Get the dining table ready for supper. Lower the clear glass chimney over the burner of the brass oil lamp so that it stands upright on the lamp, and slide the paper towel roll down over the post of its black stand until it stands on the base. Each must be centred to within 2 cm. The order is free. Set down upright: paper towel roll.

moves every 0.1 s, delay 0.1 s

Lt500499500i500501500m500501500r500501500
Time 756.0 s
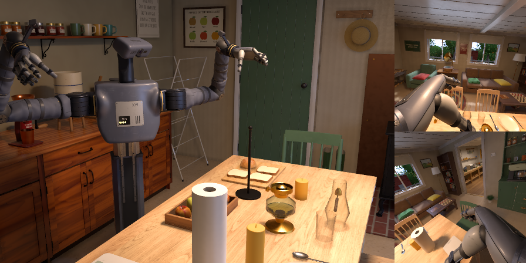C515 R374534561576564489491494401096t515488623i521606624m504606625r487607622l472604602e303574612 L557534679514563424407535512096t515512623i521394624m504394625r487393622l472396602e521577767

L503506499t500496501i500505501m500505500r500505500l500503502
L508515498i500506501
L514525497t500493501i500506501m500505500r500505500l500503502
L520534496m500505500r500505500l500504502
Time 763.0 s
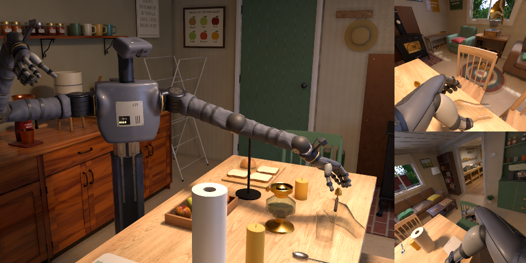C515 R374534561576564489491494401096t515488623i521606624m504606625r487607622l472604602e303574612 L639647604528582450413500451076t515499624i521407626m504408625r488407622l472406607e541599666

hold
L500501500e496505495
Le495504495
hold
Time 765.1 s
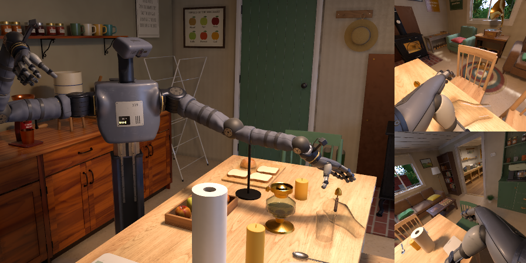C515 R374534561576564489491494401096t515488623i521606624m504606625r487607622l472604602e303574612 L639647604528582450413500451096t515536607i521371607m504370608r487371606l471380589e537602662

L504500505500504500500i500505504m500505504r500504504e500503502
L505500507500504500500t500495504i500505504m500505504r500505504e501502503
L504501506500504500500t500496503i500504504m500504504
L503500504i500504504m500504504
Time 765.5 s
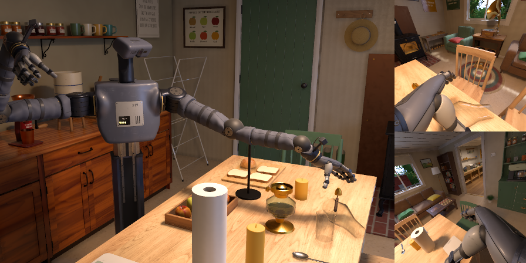C515 R374534561576564489491494401096t515488623i521606624m504606625r487607622l472604602e303574612 L640647606526582449411500455096t515530612i521377612m504376613r488377611l472384593e537603663

Lt500497502
Lt500501499i500502501m500501500
Lt500495503i500505502m500503501
Lt501500500i500501500m500501500
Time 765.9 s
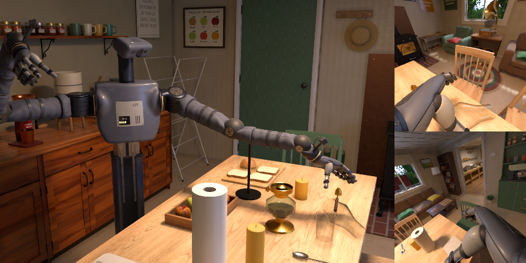C515 R374534561576564489491494401096t515488623i521606624m504606625r487607622l472604602e303574612 L641647607525582449410500456096t515526615i521382616m504380616r488379613l472384593e538603664

R500503501e500503500 L500503500t500495502i500503501m500502501e500504500
R500509500e500509500 L500509500t500491504i500505502m500503501e500510500
R500516500e501516499 L500516500t500502499i500498499m500499500e500516500
R500522500e499521501 L500521500t500503499e500519500
R500527500e497524504 L500527500t500506497e500518499
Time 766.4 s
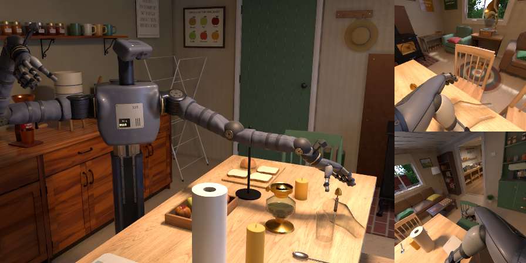C515 R374539561576564489491494401096t515488623i521606624m504606625r487607622l472604602e302581613 L641652607525582449410500456096t515522617i521384617m504381617r488379613l472384593e538609664

R500524500e498522502 L500525500e500518499
R500520500e500520500 L500520500e500520500
R500518500e501519499 L500518500e500521501
R500520500e500520500 L500520500e500521500
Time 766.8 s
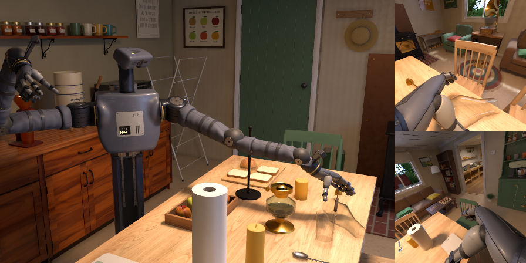C515 R374550561576564489491494401096t515488623i521606624m504606625r487607622l472604602e302590613 L641662607525582449410500456096t515526615i521380615m504380617r488379613l472384593e538618663

R500521500e500521500 L500521500e500521500
R500520500e501521499 L500520500e500521500
R500520500e501521499 L500520500e500521500
R500519501e501521499 L500519500e500522500
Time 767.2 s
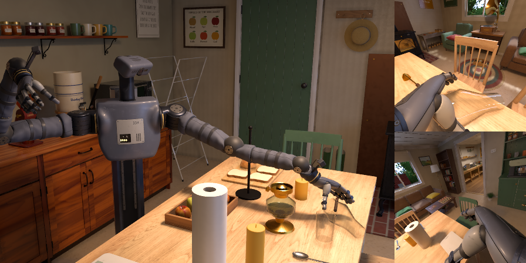C515 R374559561576564489491494401096t515488623i521606624m504606625r487607622l472604602e302599613 L641671607525582449410500456096t515526615i521380615m504380617r488379613l472384593e538627663

R500515501e503518497 L500515500e500524501
R500508500e503511497 L500508500e500515501
Le500504500
hold
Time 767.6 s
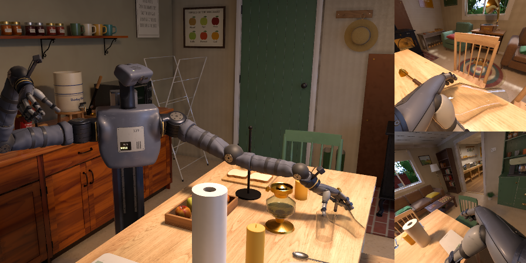C515 R374564561576564489491494401096t515488623i521606624m504606625r487607622l472604602e303604612 L641677606525582449410500456096t515526615i521380615m504380617r488379613l472384593e538633664

hold
hold
Lt500499500m500501500r500501501l500501501
Lt500495503i500504503m500505504r500505504l500505504
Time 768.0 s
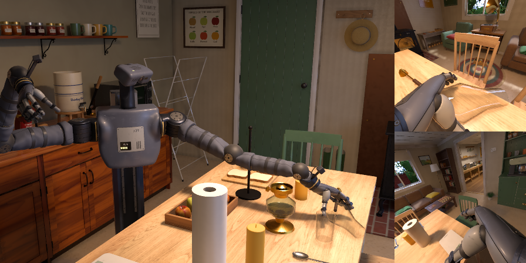C515 R374564561576564489491494401096t515488623i521606624m504606625r487607622l472604602e303604612 L641676606525582449410500456096t515526615i521380615m504380617r488379613l472384593e538633664

hold
Lt500496503i500504503m500505503r500506504l500505504
Li500505503m500506503r500506504l500505504
Lt500499501i500505503m500506503r500506503l500505504
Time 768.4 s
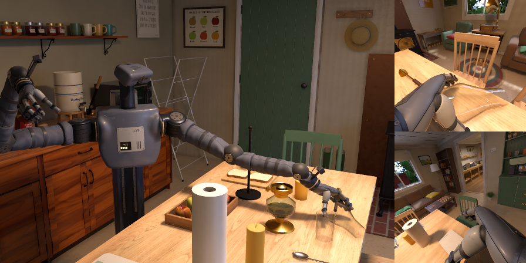C515 R374564561576564489491494401096t515488623i521606624m504606625r487607622l472604602e303604612 L641676606525582449410500456096t515522618i521384618m504385620r488385617l472389598e538633664

Lt500498501i500505503r500506503
Lt500497502i500504503m500504503r500506503
Lt500497502i500504503m500504502r500505502
Lt500495503i500506503m500505502r500505501
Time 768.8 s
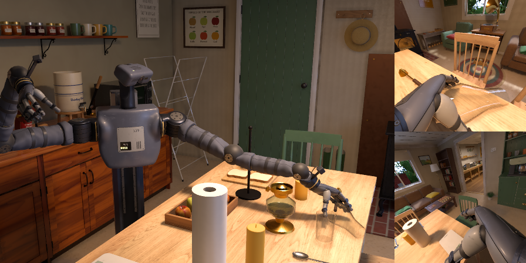C515 R374564561576564489491494401096t515488623i521606624m504606625r487607622l472604602e303604612 L641676607525582449410500456096t515519620i521390622m504391624r488392621l472393601e538633664

Lt500494503i500507503m500506501r500505500
Lt500494503i500507502r500505500
Lt500493502m500505500r500505500
Li500506501m500504500r500505500
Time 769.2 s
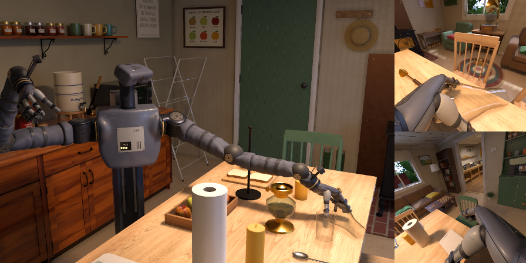C515 R374564561576564489491494401096t515488623i521606624m504606625r487607622l472604602e303604612 L641676607525582449410500456096t515513623i521398625m504397626r488399622l472394601e538633664

Lt500496501i500505500m500504500r500505500
Lt500492501i500505500m500505500r500505500
Li500498500m500505500r500505500
Lt500494500m500505500r500505500
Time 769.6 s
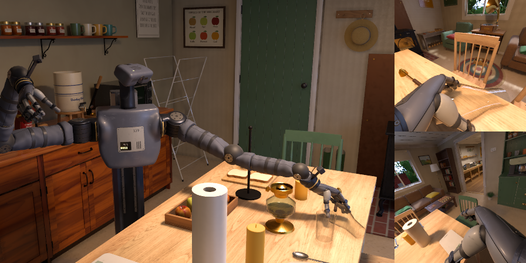C515 R374564561576564489491494401096t515488623i521606624m504606625r487607622l472604602e303604612 L641677606525582449410500456087t515506624i521403625m504403625r488405622l472394601e538633664

Lt500499500i500499500m500499500r500503500l500501501
Lt500492502i500507501m500502500r500501500l500502501
Lt500482502i500512501m500504500r500502500
Lt501476501i500513501m500506500r500503500
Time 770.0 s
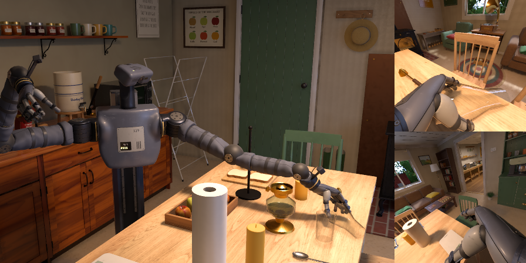C515 R374564561576564489491494401096t515488623i521606624m504606625r487607622l472604602e303604612 L641677606525582449410500456085t515503625i521403626m504404625r488407621l472396602e538633664

Lm500506500r500504500l500499499
Lt500479501m500507500r500505500l500498499
Li500512501
hold
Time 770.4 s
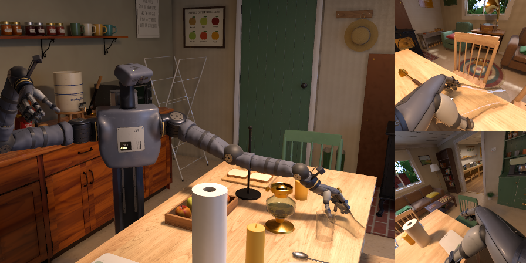C515 R374564561576564489491494401096t515488623i521606624m504606625r487607622l472604602e303604612 L641677606525582449410500456082t516501625i521404626m504404625r488407621l472394601e538633664

Ll500501501
hold
R500498500 L500498500r500505501l500502501
R500494500e500494500 L500494500e500494500
R500489500e499488501 L500488500e500488500
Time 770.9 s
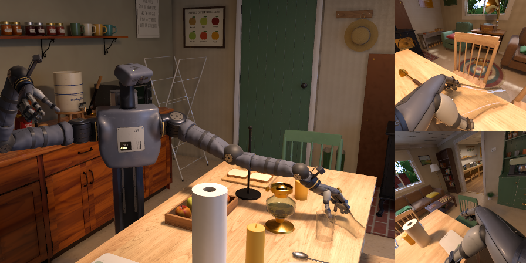C515 R374563561576564489491494401096t515488623i521606624m504606625r487607622l472604602e303603612 L641676606525582449410500456082t516501625i521404625m504405625r487407622l472396602e538632663

R499483501e499483501 L500482501t498478501l500501501e500484501
R499479501e502480498 L500477501e499484501
R499478501e503481497 L500477501e499484501
R500479500e502481498 L499478500t497478501r501503500l501499499e499483501
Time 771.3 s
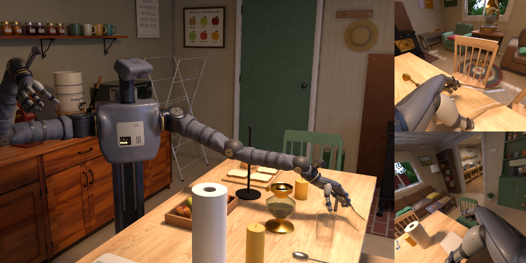C515 R374554561576564489491494401096t515488623i521606624m504606625r487607622l472604602e304595611 L641667607525582449410501456082t516501625i521404625m504405625r487407622l472397603e538625664

R500478500e501479499 L499478500e500480500
R500479501e500478500 L500478500l501497498e500478500
R499481501e499480501 L500480500e500479500
R499481500e499480501 L500480500t500479501l500499499e500481500
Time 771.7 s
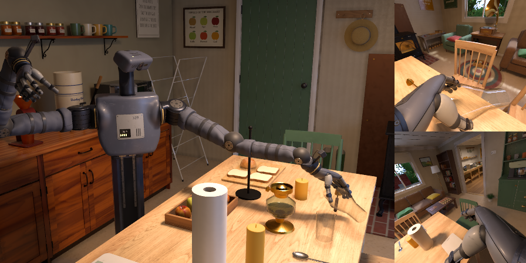C515 R374545561576564489491494401096t515488623i521606624m504606625r487607622l472604602e304586611 L641658607525582449410500456082t514501625i521404625m504404625r488406622l472394601e538616664

R500481500e500481500 L500480500e500482500
R500481500e500482500 L500481500e500482500
R500482500e500482500 L500482500e500482500
R500484500e499483501 L500483500t502479501i499511501r500504500e500482500
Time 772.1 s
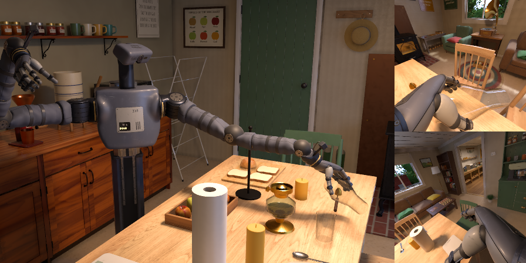C515 R374537561576564489491494401096t515488623i521606624m504606625r487607622l472604602e304578611 L641649606525582449410500456082t514501625i521404625m504404625r488406622l472394601e538608664

R499484501e499484501 L500483501e500483501
R499482501e500482500 L500481501e500483501
R500482500e500482500 L499482500e499483500
R500481500e501481499 L499481500e499482500
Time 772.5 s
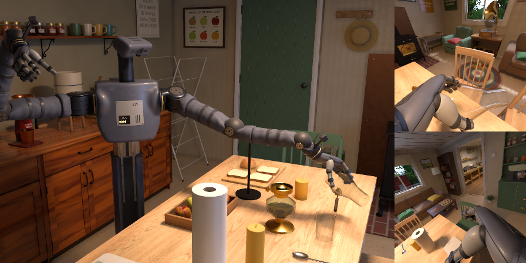C515 R374529561576564489491494401096t515488623i521606624m504606625r487607622l472604602e304570611 L641642607525582449410500456082t515501625i521404625m504405625r488407622l472394601e538601664

R500480500e500480500 L500480500e500480500
R500481500e500481500 L500480500e500480500
R499481501e500481500 L500480500e500481500
R499482501e500482500 L500481500e500482500
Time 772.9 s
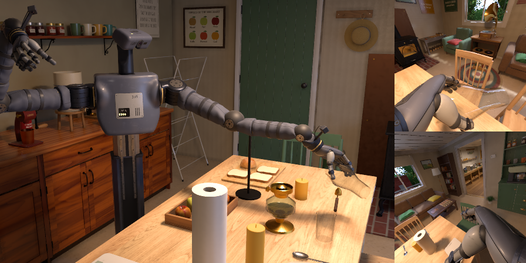C515 R374521561576564489491494401096t515488623i521606624m504606625r487607622l472604602e304562611 L641633606525582449410500456082t515501625i521404625m504405625r488407621l472394601e538592664

R499485500e498484502 L500485501e500483500
R500490500e496487504 L500491501e500483500
L499496500e500490500
L500498500e500498500
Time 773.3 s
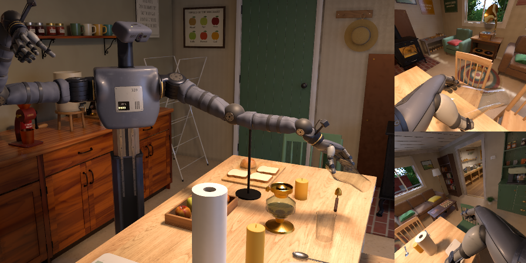C515 R374516561576564489491494401096t515488623i521606624m504606625r487607622l472604602e302556612 L641629607525582449410500456082t515501625i521404625m504405625r488407621l472394601e538585664

Le500501500
hold
hold
L492492500
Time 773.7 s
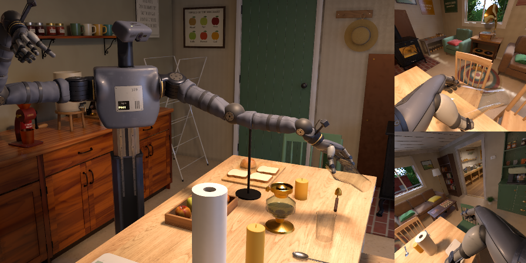C515 R374517561576564489491494401096t515488623i521606624m504606625r487607622l472604602e302556612 L641629606525582449410500456082t515501625i521404625m504405625r488407621l472394601e538586664

L482484500t499480501m501506500r500504500
L471478499
L464473499499501500500
L459472498499504500500
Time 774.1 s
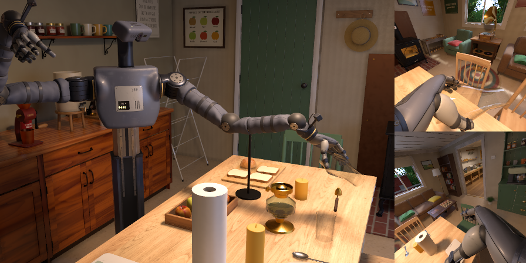C515 R374517561576564489491494401096t515488623i521606624m504606625r487607622l472604602e303556612 L630620606525582448410501457082t515501625i521404625m504405625r487407621l472394601e532601668

L457474497500507500500
L456477495500510501500
L455480494500512501500
L454484492500513500500
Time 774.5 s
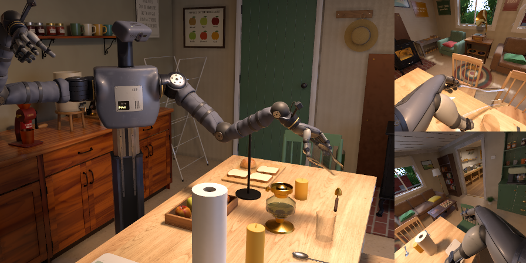C515 R374517561576564489491494401096t515488623i521606624m504606625r487607622l472604602e303556612 L610610604518582445405500469082t515501625i521404625m504404625r487407621l472394601e526611672

L453488490500514500500
L452491489500515501500
L453493488500515501500
L453497487500516500500
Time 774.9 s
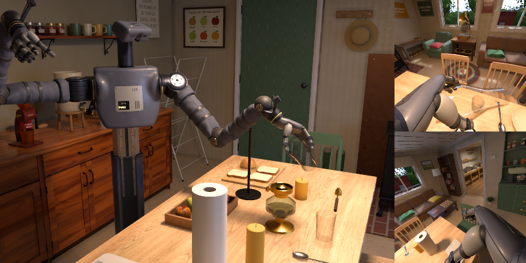C515 R374517561576564489491494401096t515488623i521606624m504606625r487607622l472604602e303556612 L589606599507582443401500489082t515501625i521404625m504404625r487407621l472394601e521617673

L453499486500517500500e490511506
L452502486500517500500
L453503486500517500500
L453503485500518501500
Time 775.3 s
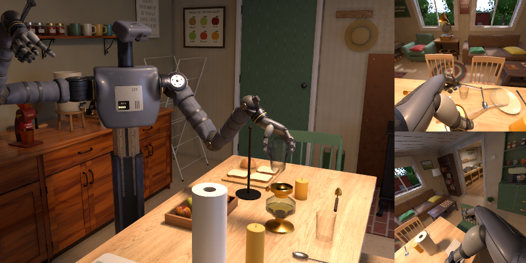C515 R374516561576564489491494401096t515488623i521606624m504606625r487607622l472604602e302556612 L568607593493582443401501514082t515501625i521404625m504404625r487407621l472394601e516622675

L454503485500518501500
L454503485500518500500
L454503485500517500500
L453503485500517500500
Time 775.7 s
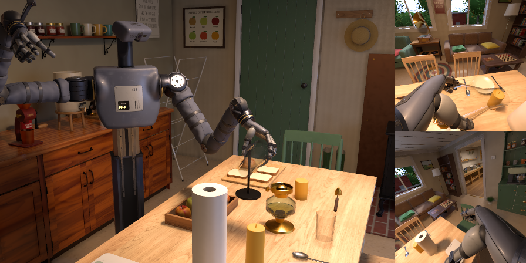C515 R374517561576564489491494401096t515488623i521606624m504606625r487607622l472604602e302556612 L548609586478582447408501540082t515501625i521404625m504404625r487407621l472394601e511625675

L453503485500518501500
L454503485500518501500
L454503484500517500500
L454504485499517500500
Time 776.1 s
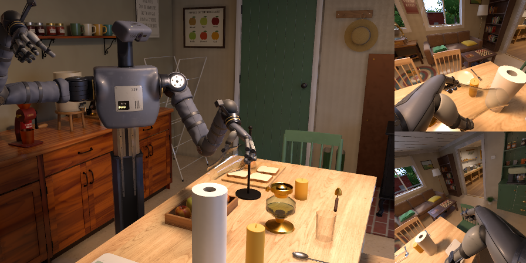C515 R374517561576564489491494401096t515488623i521606624m504606625r487607622l472604602e302556612 L527610580465582455422501562082t515501625i521404625m504404625r487407621l472394601e507627672

L454506485499517500500
L454509485500516500500
L454512485500515501500
L456516486500514501500
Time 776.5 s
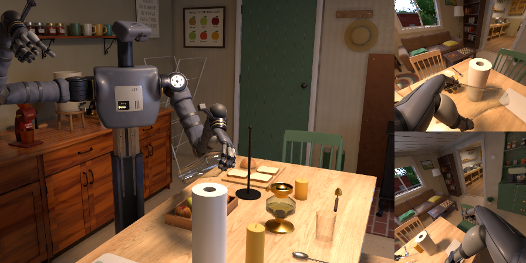C515 R374516561576564489491494401096t515488623i521606624m504606625r487607622l472604602e302556612 L506614573455582465439501579082t515501625i521404625m504404625r487407621l472394601e501628670

L458520486500514500500
L461525487500513500500t500480501i499512502m500506500r501505500e497502502
L463529488500512500500e503501506
L468535490500511500500e498503506
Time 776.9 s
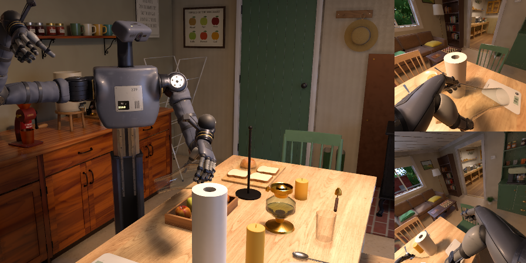C515 R374517561576564489491494401096t515488623i521606624m504606625r487607622l472604602e302556612 L488625567449583475456501590082t515501625i520404626m504405625r488407621l472394601e499629670

L473539491499510501500
L477543492499506501500e495506508
L482546494500503500500e500505510
L488547497e497506510
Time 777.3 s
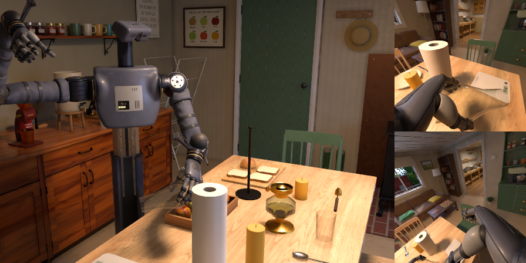C515 R374517561576564489491494401096t515488623i521606624m504606625r487607622l472604602e302556612 L477644564447582481466501594082t515501625i520404626m504405625r488407621l472394601e497631672

L493548498
L495548498e497504508
L496546499e503501506
L499538500e502501504
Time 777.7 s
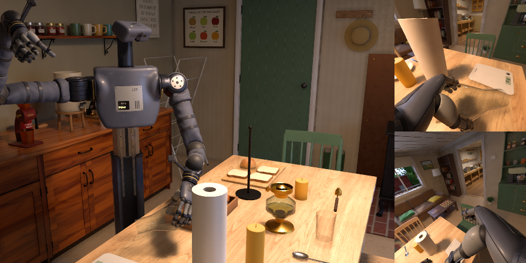C515 R374516561576564489491494401096t515488623i521606624m504606625r487607622l472604602e303556612 L474665563447582481467500594082t515501625i520404626m504405625r488407621l472394601e496633675

L499528500e497501502
L499518500e496501500
L499512500e497501500
L499508500e498501500
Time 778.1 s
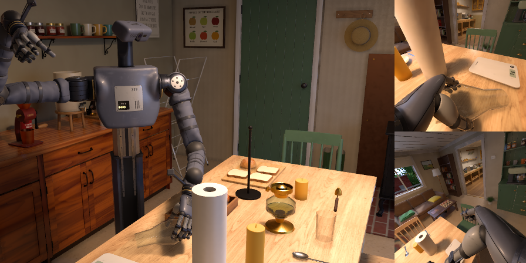C515 R374517561576564489491494401096t515488623i521606624m504606625r487607622l472604602e302556612 L474674563447582480466501594082t515501625i520404626m504405625r488407621l472394601e495633676

L500507500e499500500
hold
L500501500
hold
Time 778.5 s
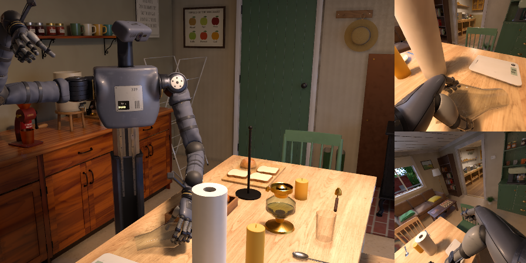C515 R374516561576564489491494401096t515488623i521606624m504606625r487607622l472604602e302556612 L474676563447582480466501594082t515501625i520404626m504405625r488407621l472394601e494633676

hold
Lt500485501i500510501m500505500r500504501
Lt500495500i500503500m500502500r500501500
Lt500501500i500499500m500499500r500499500l500499500
Lt500502500i500497500m500497500r500498500l500498498
Lt500503500i500496500m500496500r500496500l500496497
Lt500503500i500499501m500495500r500495500l500496497
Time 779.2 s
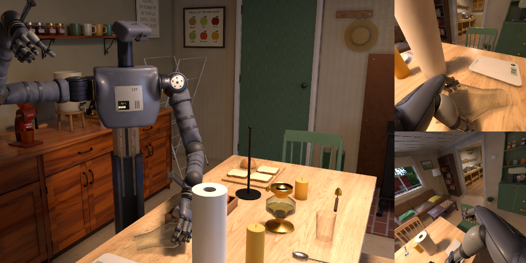C515 R374517561576564489491494401096t515488623i521606624m504606625r487607622l472604602e302556612 L474676563447582480466501594088t515505624i520401626m503402625r487405622l473393601e494633675

Lt501511497i500489496m500488498r500487498l499488490
Lt501514495i500488495m500486496r500484496l498485487
Lr500486496l499490491
Lt500506497l500498498
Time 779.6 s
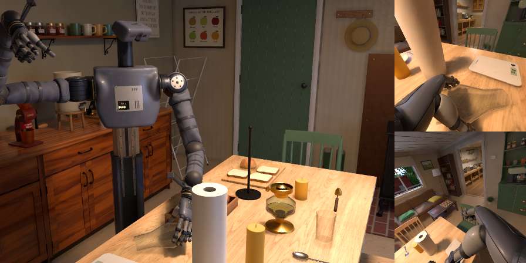C515 R374516561576564489491494401096t515488623i521606624m504606625r487607622l472604602e302556612 L474676563447582480466501594096t516518620i520389621m503388622r487389618l471380590e494633676

Ll501503503
Lm501500500l501505505
Ll500506505
Ll500506505
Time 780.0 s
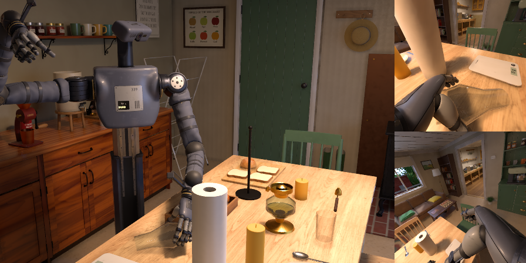C515 R374516561576564489491494401096t515488623i521606624m504606625r487607622l472604602e302556612 L474676563447582480466501594096t515519619i521388621m504387622r487386617l472385594e494633676

hold
hold
L497492499500500498500t500492504i501509504m500509503r500508504l500507505
L494484498501500495500t500489505i500513505m500512504r500511504l500510507e503497496
L489483497503501490500t500489505m500512503r500511504l500510506e506494490
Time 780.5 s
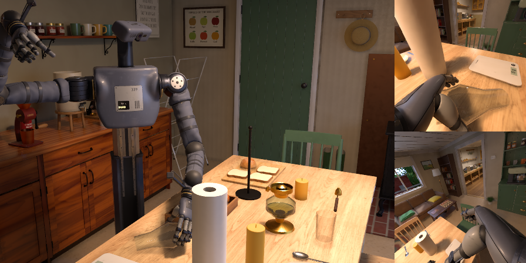C515 R374516561576564489491494401096t515488623i521606624m504606625r487607622l472604602e302556612 L473674562448583480466501594096t515516621i521392623m504391623r487390619l472392600e495633675

L486487497505501486500t500491502i500507501m500508501r500509501l500504503e506492485
L483491496506501483500t500495502i500501501m500500501l500503502e501492481
L482494495506502482500t500497500i500501500m500502500l500497499e499490478
L482497495505502482500t500495502i500503501m500502500l501502501e497489476
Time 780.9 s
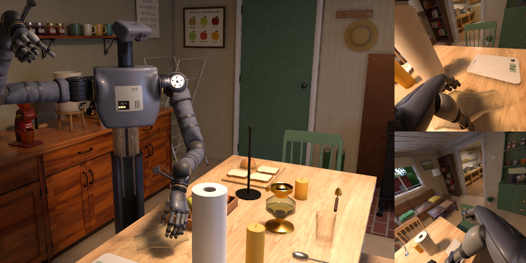C515 R374516561576564489491494401096t515488623i521606624m504606625r487607622l472604602e302556612 L467669561468594488468501595092t515506624i521400626m504399626r487401621l472399604e496629667

L484500496505502482500t500487503i500509501m500506500e491490477
L484502496506502483500t500479503i500511501m500507500
L483502496506501483500t500504499i500498499m500499500
L482503496506501482500t500506499i500496499m500499500
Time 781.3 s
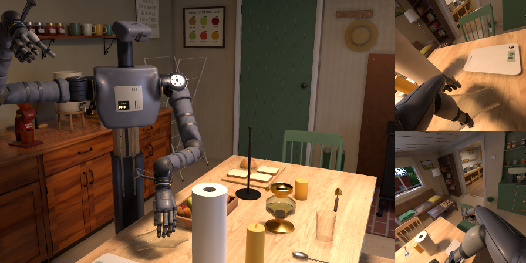C515 R374516561576564489491494401096t515488623i521606624m504606625r487607622l472604602e302556612 L461670559493600497471501596068t515491628i521410627m504406625r487401621l473401605e489626657

L482503496505502482500t500514497i500492499m500496500
L482504496505502483500
L482504496505502485500e477485478
L484503496504501488500e482485480
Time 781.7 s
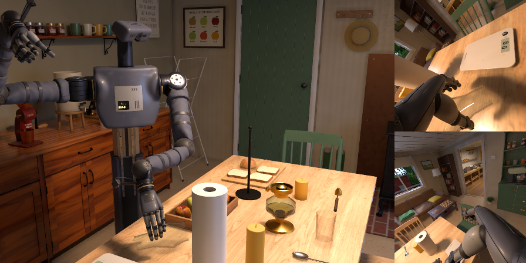C515 R374517561576564489491494401096t515488623i521606624m504606625r487607622l472604602e302556612 L454671558519598505473501596086t515503625i521402626m504402625r487401621l473401605e479620648

L489502497502500491500e486488486
L494501499
L499500500501501499500
hold
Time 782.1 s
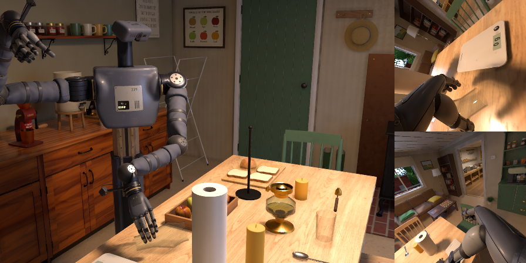C515 R374517561576564489491494401096t515488623i521606624m504606625r487607622l472604602e302556612 L451672557530595508474500597088t515505625i521402626m504402625r487401621l473401605e475617644

L500500500500500500500
hold
L500501500t500496500i500503500m500504500r500504500l500501501
L502507501500501500500i500504500l500502501e506499500
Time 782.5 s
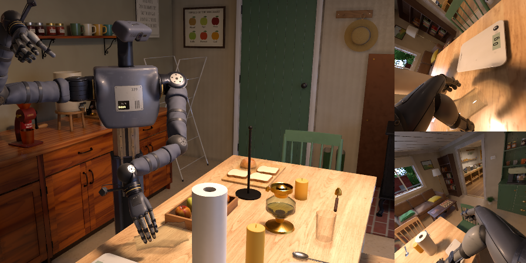C515 R374517561576564489491494401096t515488623i521606624m504606625r487607622l472604602e302556612 L451672557530595508474500597088t515504625i521402626m504402625r487401621l473401605e475617644

L504514502500503500500t500499500i500499500m499500500l500504502e510499499
L505517503t500494501i500502500m500501500l500502501e510498499
L505516503500501501500t500499500i500501500e508497499
L504513501t500493501i500504501m500503500e506496499
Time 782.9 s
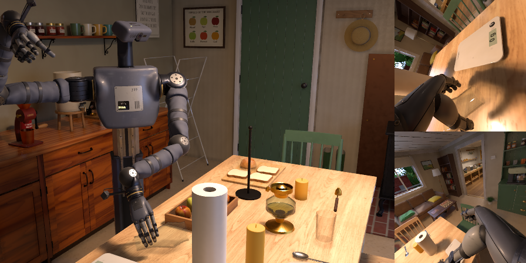C515 R374516561576564489491494401096t515488623i521606624m504606625r487607622l472604602e303556612 L452678558530595507477500597080t515500625i521405626m504404625r487405621l473404607e478616644

L503509501t500486500i500506501m500505500e503498498
L502505501t500479500i500509501m500506500e502499500
Lt500485499
L500500500t500514499i500495499m500496500
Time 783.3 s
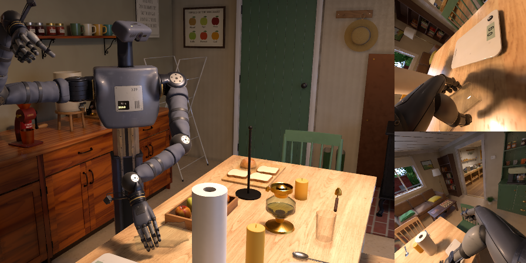C515 R374516561576564489491494401096t515488623i521606624m504606625r487607622l472604602e302556612 L453681558530595507477500597057t515484625i521413627m504410625r487405621l473404607e479616643

Lm500495500
hold
Lt500504499i500496499m500501500r500502500l500501500
Lt500497500i500502500m500505500r500506500l500504502
